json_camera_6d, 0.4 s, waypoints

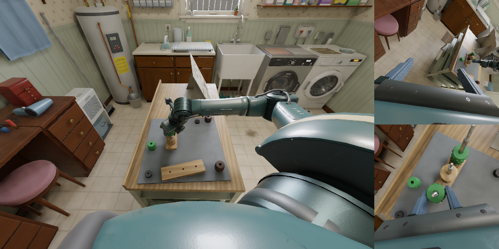R -80 30 627, -32 40 86, 72 -48 49, 42. L -523 183 137, 0 -7 100, 89 -46 -3, 110. Base. Head -32 44. Camera 573, 0 -72 -70
{"right": {"position": [-0.080, 0.030, 0.627], "rotation": [-0.616, -0.776, 0.138, 0.722, -0.485, 0.494], "gripper": 0.042}, "left": {"position": [-0.523, 0.183, 0.137], "rotation": [-0.457, -0.887, -0.068, 0.890, -0.456, -0.032], "gripper": 0.110}, "base": [0.000, 0.000, 0.000], "head": [-0.566, 0.771]}

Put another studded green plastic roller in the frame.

{"right": {"position": [-0.080, 0.053, 0.649], "rotation": [-0.624, -0.770, 0.136, 0.715, -0.491, 0.498], "gripper": 0.036}, "left": {"position": [-0.524, 0.182, 0.137], "rotation": [-0.457, -0.887, -0.068, 0.890, -0.456, -0.032], "gripper": 0.110}, "base": [0.000, 0.000, 0.000], "head": [-0.565, 0.771]}
